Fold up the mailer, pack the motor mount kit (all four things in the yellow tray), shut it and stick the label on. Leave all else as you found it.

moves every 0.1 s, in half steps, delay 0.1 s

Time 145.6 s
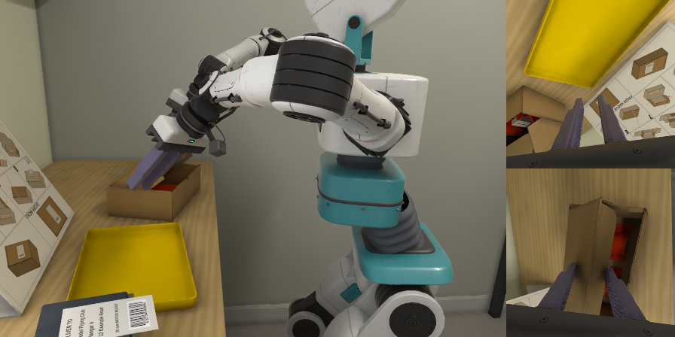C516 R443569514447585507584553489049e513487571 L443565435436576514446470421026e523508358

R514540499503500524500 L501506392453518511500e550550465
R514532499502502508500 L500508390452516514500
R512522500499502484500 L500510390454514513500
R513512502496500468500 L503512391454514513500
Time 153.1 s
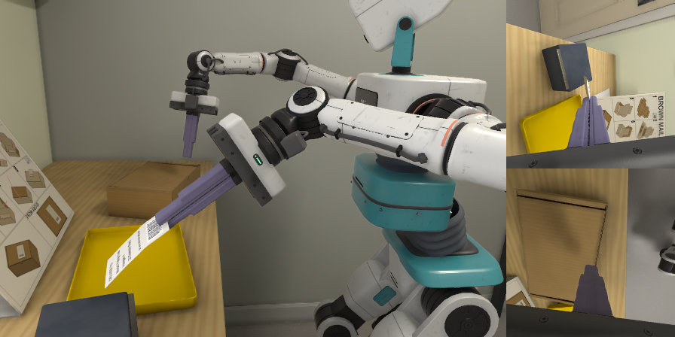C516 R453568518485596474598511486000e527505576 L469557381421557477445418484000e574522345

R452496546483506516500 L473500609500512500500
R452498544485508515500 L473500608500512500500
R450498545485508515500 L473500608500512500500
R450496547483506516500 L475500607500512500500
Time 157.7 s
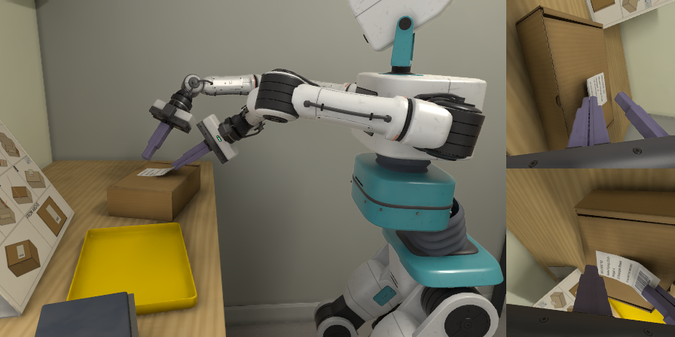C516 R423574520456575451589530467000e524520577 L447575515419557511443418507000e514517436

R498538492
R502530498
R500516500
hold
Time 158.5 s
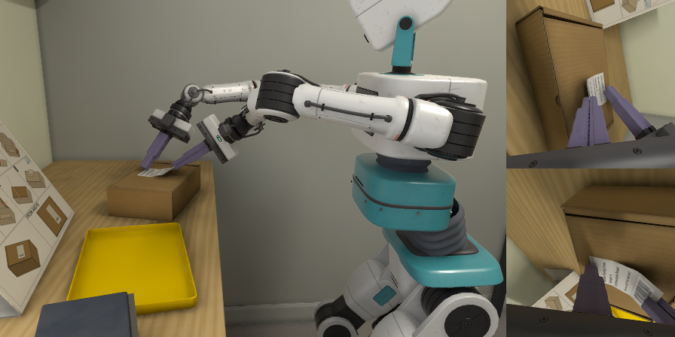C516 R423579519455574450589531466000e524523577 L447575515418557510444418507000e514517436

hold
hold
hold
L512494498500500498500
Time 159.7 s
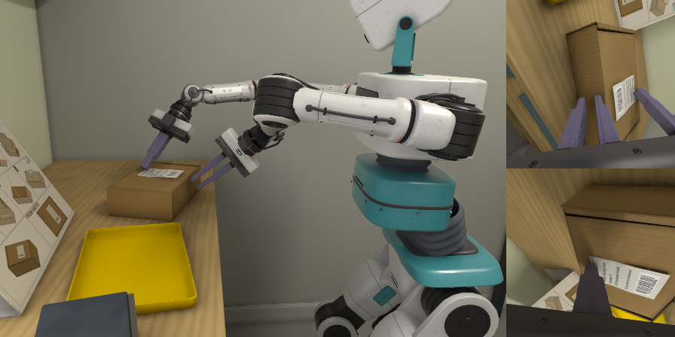C516 R423579519455574450589531466000e524523577 L462587507424564510437423508016e513520429

R530514496
R550514494
R560516492
R558516492
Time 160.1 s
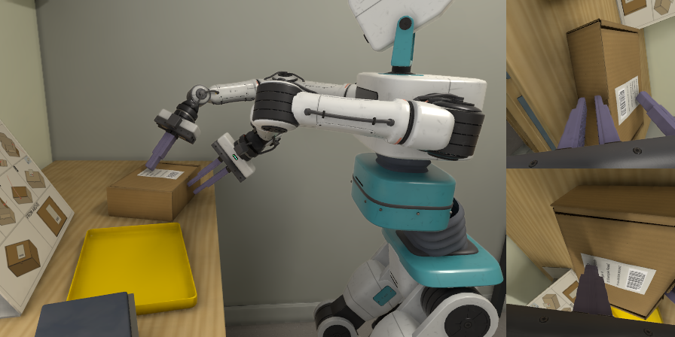C516 R430579518454574451588532465000e528521584 L460589507424564510437423508016e513521430

R558516492e524480530
R558516492e524482528
R557516490
R558516492
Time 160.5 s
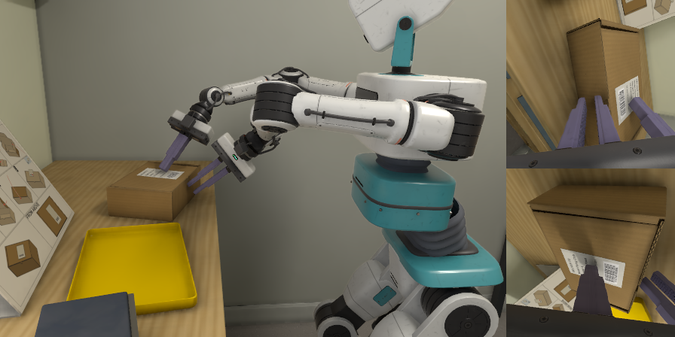C516 R440579517454574451588532466000e533517590 L460589507424564510436423508016e513521430

R558514492
R548514494
R528514496
R514498497 L511498494
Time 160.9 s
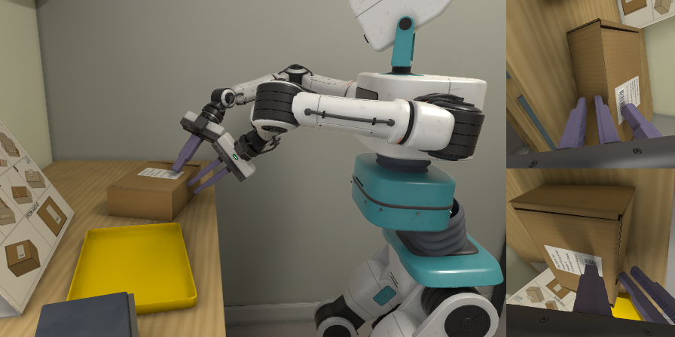C516 R447579516454574451588532465000e537515594 L460588507424564510436423508016e513521430

R510470498 L531494483
R506456499 L535494483
R500472502 L518496490
hold
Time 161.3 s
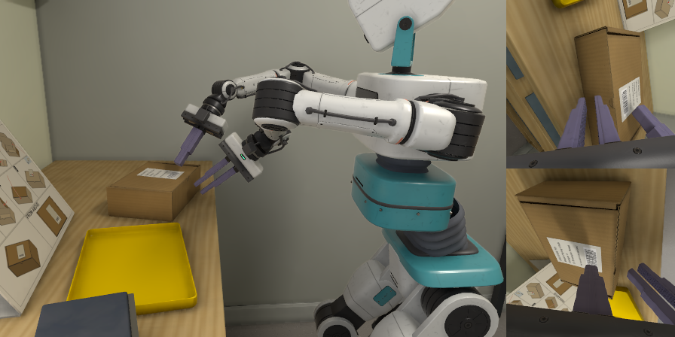C516 R449573516456575451589531466000e538513594 L466587505424564510437423508016e513519427

R500502500
hold
R505486515500500500540 L499484484498500492528
R511464545500500500540 L495456456497500476500
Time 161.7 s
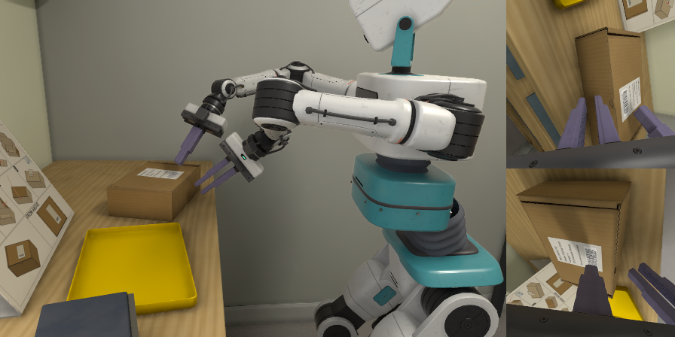C516 R449572517456575451589530466000e539513595 L466586503425566510435425509016e513518425

R519446565500500500540 L496434438495500466500
R523442571500500500540e548486537 L497426433494500462500
R521444571500500500521 L496428431494500462500
R520444569 L494428430494500462500
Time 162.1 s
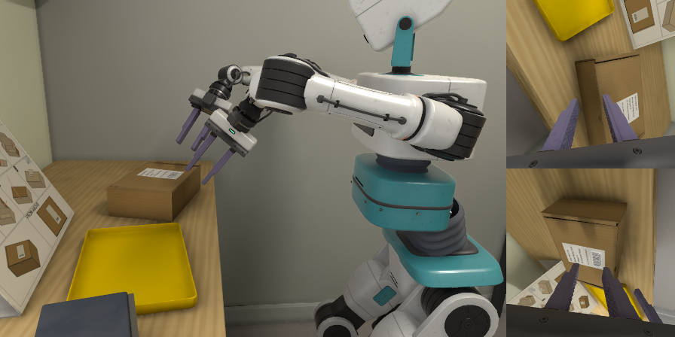C516 R453560532456575451589531466044e548511603 L465571489445583507417445511044e515508411

R517456554 L498446447496500472500
R507478525 L500474478499500486500
hold
L500502498
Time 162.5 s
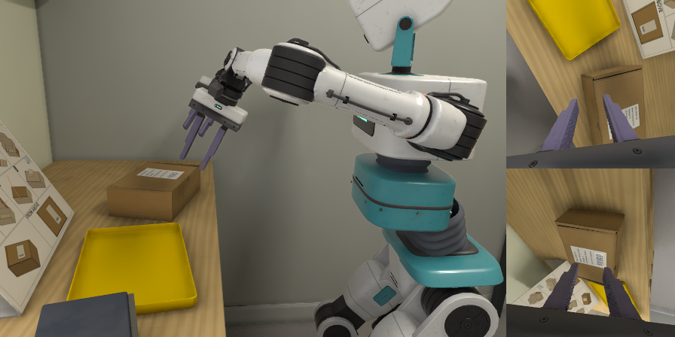C516 R455554539456575451589530466044e552510606 L464564482457590506411456512044e517505406

R500502500
L500500500
hold
hold
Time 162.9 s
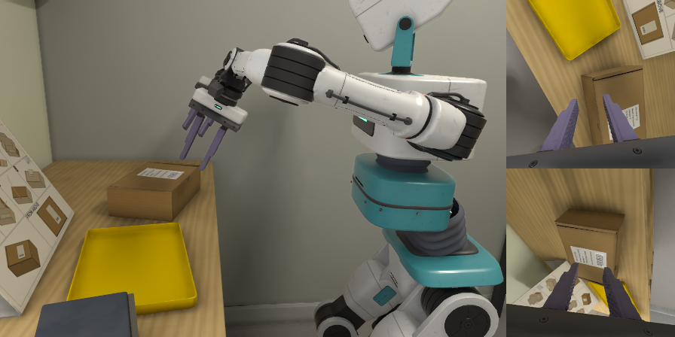C516 R455554539456575451589530466044e552510606 L464564482457590506411456512044e517505407

hold
hold
hold
hold
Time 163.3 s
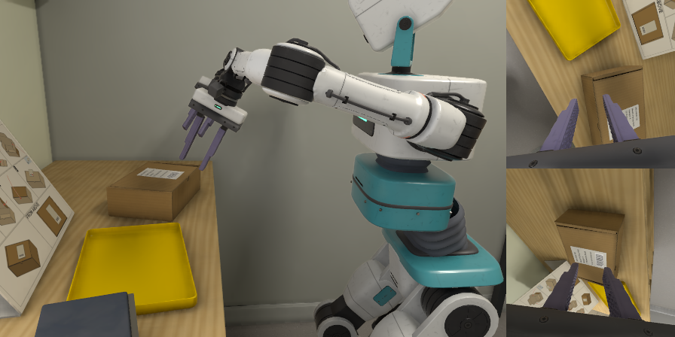C516 R455554539456575451589530466044e552510606 L464564482457590506411456512044e517505407

hold
hold
hold
hold
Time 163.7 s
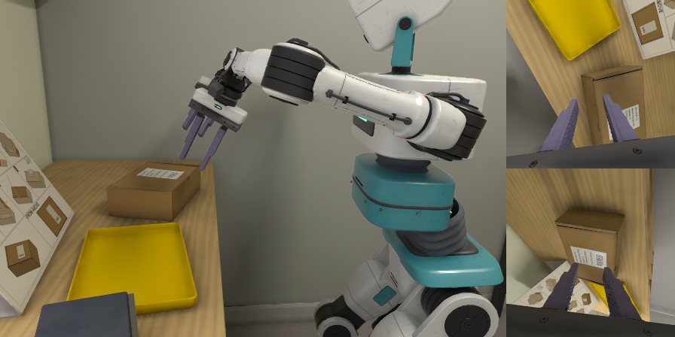C516 R455554539456575451589530466044e552510606 L464564482457590506411456512044e517505407

done
